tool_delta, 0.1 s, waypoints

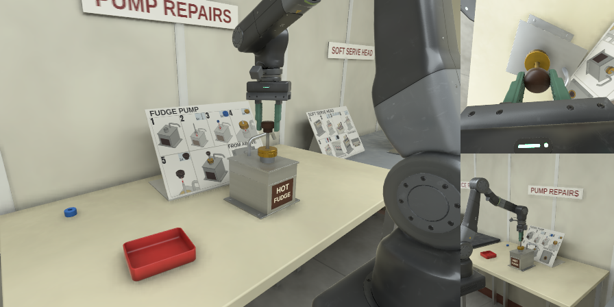R 102 143 755, 0 100 0, -92 0 39, 38. Base. Camera 373, 0 28 96, 100 1 0

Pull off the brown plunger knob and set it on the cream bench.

R500500485500500500490 B501500500
